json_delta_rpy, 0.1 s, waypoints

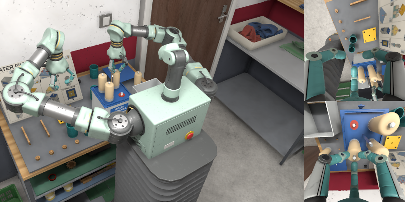R 509 -42 1093, 0 0 -100, 54 84 0, 25, tips 0 -22 145, 17 9 145, -17 10 145. L 451 283 1157, 0 0 -100, 97 26 0, 43, tips 0 30 132, 26 -15 132, -26 -15 132. Base. Camera -574 600 2065, 56 -47 -68, -56 -82 11

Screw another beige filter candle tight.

{"right": {"position": {"x": 0.0, "y": -0.1, "z": 0.2}, "rotation": {"roll": 0.0, "pitch": 0.0, "yaw": 51.2}, "grip": 0.27, "thumb": {"thumb_x": 0.0, "thumb_y": -6.4, "thumb_z": 1.4}, "index": {"index_x": 7.2, "index_y": 4.0, "index_z": 2.1}, "middle": {"middle_x": -6.8, "middle_y": 3.9, "middle_z": 1.8}}, "left": {"position": {"x": -0.1, "y": -0.2, "z": -0.4}, "rotation": {"roll": 0.1, "pitch": 0.0, "yaw": 0.0}, "thumb": {"thumb_x": 0.0, "thumb_y": -0.1, "thumb_z": 0.0}, "index": {"index_x": -0.3, "index_y": -0.2, "index_z": -0.1}, "middle": {"middle_x": -0.1, "middle_y": 0.0, "middle_z": -0.1}}, "base": {"forward": -0.4, "left": 0.4, "turn_left": 0.0}}
